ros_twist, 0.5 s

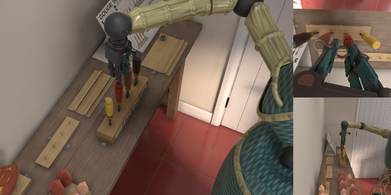R 704 8 277, 0 0 -100, -12 99 0, 24. Base. Camera -61 630 1497, 41 -41 -81, -68 -74 3

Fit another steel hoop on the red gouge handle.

twist: {linear: {x: -0.022, y: 0.026, z: -0.029}, angular: {x: 0.00, y: 0.00, z: 0.00}}
gripper: {position: 0.000}
cmd_vel: {linear: {x: 0.000, y: 0.000}, angular: {z: 0.000}}
